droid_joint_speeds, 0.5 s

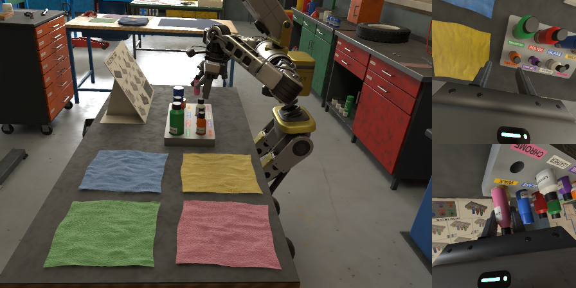R joints 95 34 -92 137 -135 73 79, 392 2 952, 64 42 -64, -56 83 -1, 27. L joints 124 79 -93 114 104 -107 37, 362 359 1041, 18 -1 -98, -1 -100 1, 52. Torso joints 322. Base. Camera 422 1596 1474, -8 -89 -46, -100 6 6

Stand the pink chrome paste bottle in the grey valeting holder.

[-0.09, -0.29, -0.09, -0.07, -0.19, 0.14, 0.19, 0.80, 0.01, -0.01, 0.00, -0.01, 0.01, -0.01, 0.00, 0.52, -0.004, 0.000, 0.000, 0.000]
